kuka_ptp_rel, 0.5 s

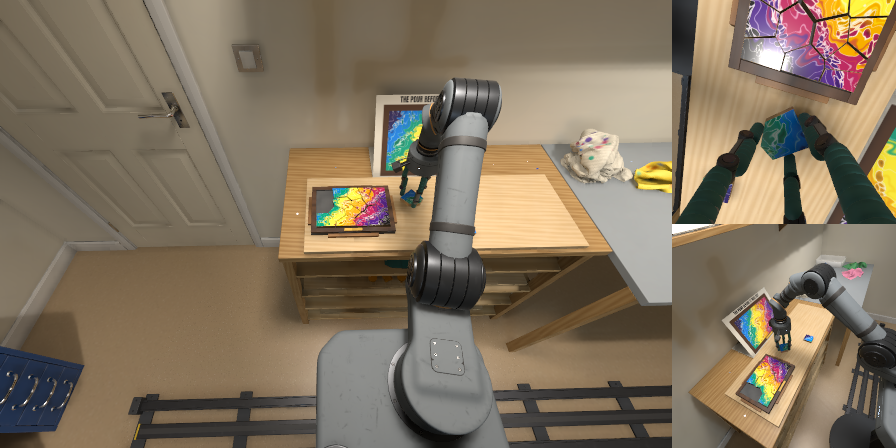R joints 9 2 49 88 -14 51 7, 631 -109 91, 0 -1 -100, 52 86 -1, 55. Torso joints 811. Base. Camera 12 166 814, 58 -2 -82, -3 -100 0

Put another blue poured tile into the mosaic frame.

PTP_REL {A1 -8.33, A2 -7.52, A3 -1.00, A4 2.25, A5 0.60, A6 -1.37, A7 -7.00}
GRIP(49.0)
